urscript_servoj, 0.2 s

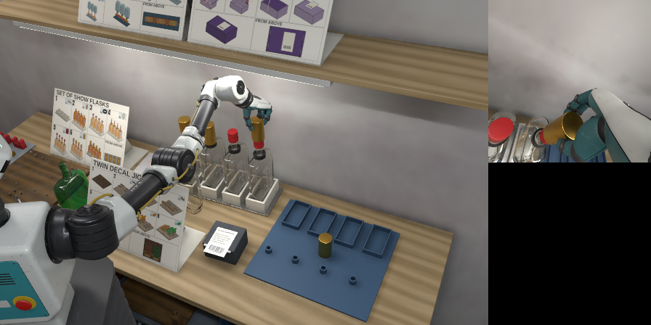R joints 70 25 34 -9 -73 28, 636 -562 364, 0 0 -100, 66 -76 0, 37, tips 14 20 124, 24 72 125, 5 73 125, -10 43 56, -22 42 51. Torso joints 450. Base. Camera -698 -555 1328, 76 3 -65, -3 -100 -8
servoj([1.2278, 0.4368, 0.5968, -0.1532, -1.2735, 0.4847])
rq_move(156)
set_thumb([0.014, 0.020, 0.124])
set_index([0.024, 0.072, 0.125])
set_middle([0.005, 0.073, 0.125])
set_ring([-0.010, 0.043, 0.056])
set_little([-0.022, 0.042, 0.051])
set_torso([0.450])
set_base([0.000, 0.000, 0.0000])

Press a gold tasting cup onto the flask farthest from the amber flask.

servoj([1.2218, 0.4370, 0.6051, -0.1513, -1.2765, 0.4858])
rq_move(196)
set_thumb([0.019, 0.058, 0.111])
set_index([0.021, 0.051, 0.119])
set_middle([0.005, 0.054, 0.118])
set_ring([-0.010, 0.043, 0.055])
set_base([0.000, 0.000, -0.0001])
